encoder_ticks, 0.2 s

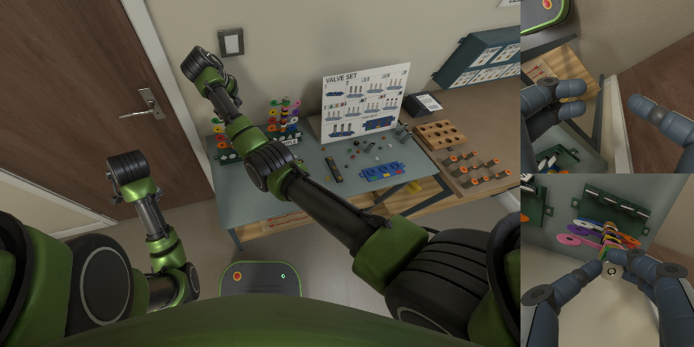R joints -36 58 53 -41 -103 -108, 673 115 1004, -1 -1 -100, -66 75 0, 10, tips 0 -13 144, 12 8 144, -12 20 147. L joints 21 -3 137 -29 -102 -147, 383 390 914, 0 0 -100, 38 93 0, 38, tips 0 28 129, 12 -27 130, -12 -27 131. Torso joints 562. Base. Head 0 60. Camera 99 0 1551, 50 0 -87, 0 -100 0
1643,2710,2653,1578,874,815,10,0,-13,144,12,8,144,-12,20,147,2283,2016,3603,1720,884,376,38,0,28,129,12,-27,130,-12,-27,131,562,0,0,2048,2047,2731

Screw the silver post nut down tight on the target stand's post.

1643,2704,2665,1582,884,798,0,0,7,133,12,1,140,-12,-5,137,2283,2017,3602,1720,884,376,38,0,28,129,12,-27,130,-12,-27,130,562,0,0,2048,2047,2730
